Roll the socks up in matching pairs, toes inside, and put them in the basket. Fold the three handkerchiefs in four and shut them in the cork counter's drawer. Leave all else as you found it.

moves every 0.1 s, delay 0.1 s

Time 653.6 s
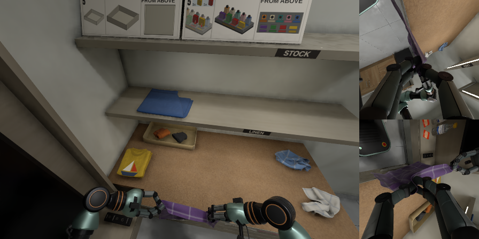C542 R528656288432572512429430512000t500485643i512497644m488496645e587622204 L479656297581559508524455586000t500501644i512497648m488499646e424630214 E500542

R500521499e499521500 L500521499e500521500
R500519499e501521500 L500519500e500521500
R500520499e501521500 L499520500e499522500
R500520500e501521500 L499519500e499521500
R500520500e500521500 L500520499e500521500
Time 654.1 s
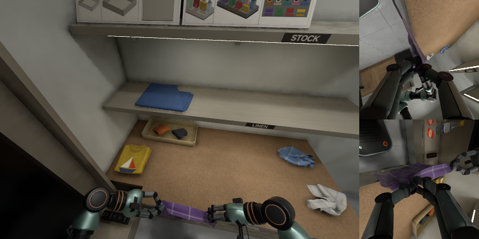C542 R528656288432572512429430512000t500485643i512497644m488496645e586622204 L479656297581559508524455586000t500501644i512497648m488499646e424630213 E500542

R499517499e502521501 L500518499e500522500
R500511499e504518502 L500511499e498519501
hold
hold
hold
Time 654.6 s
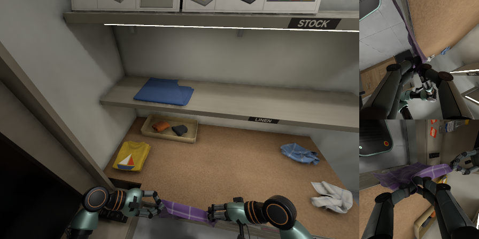C542 R528654288432572512429430512000t500485643i512497644m488496645e588623204 L479654296581559508524455586000t500501644i512497648m488499646e423631214 E500542

hold
hold
R500500500 L500501501
R500504505499500499500 L501505505500499500500
R501509510499500498500 L501510509
